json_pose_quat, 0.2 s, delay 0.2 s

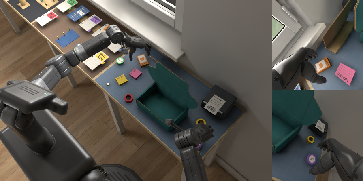R 471 -230 890, 0 0 -100, 100 0 0, 81, tips 15 -1 124, 21 94 126, 4 94 125, -12 95 122, -27 92 108. L 625 287 889, 0 0 -100, -91 42 0, 81, tips 15 1 125, 21 -95 125, 4 -95 125, -12 -96 122, -27 -93 108. Base. Camera 46 -438 2007, 31 44 -84, 72 -69 -9
{"right": {"position": [0.471, -0.230, 0.890], "rotation": [0.001, 0.706, 0.708, 0.000], "gripper": 0.081, "thumb": [0.015, -0.001, 0.124], "index": [0.021, 0.094, 0.126], "middle": [0.004, 0.094, 0.125], "ring": [-0.012, 0.095, 0.122], "little": [-0.027, 0.092, 0.108]}, "left": {"position": [0.625, 0.287, 0.889], "rotation": [0.002, -0.538, 0.843, 0.000], "gripper": 0.081, "thumb": [0.015, 0.001, 0.125], "index": [0.021, -0.095, 0.125], "middle": [0.004, -0.095, 0.125], "ring": [-0.012, -0.096, 0.122], "little": [-0.027, -0.093, 0.108]}, "base": [0.000, 0.000, 0.000]}

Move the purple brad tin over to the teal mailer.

{"right": {"position": [0.470, -0.232, 0.852], "gripper": 0.045, "thumb": [0.015, 0.018, 0.124], "index": [0.021, 0.076, 0.126], "middle": [0.004, 0.075, 0.125], "ring": [-0.012, 0.076, 0.122], "little": [-0.027, 0.078, 0.109]}, "left": {"position": [0.626, 0.284, 0.850], "rotation": [0.047, -0.532, 0.845, 0.028], "thumb": [0.014, 0.001, 0.125], "ring": [-0.012, -0.095, 0.122], "little": [-0.028, -0.096, 0.106]}}
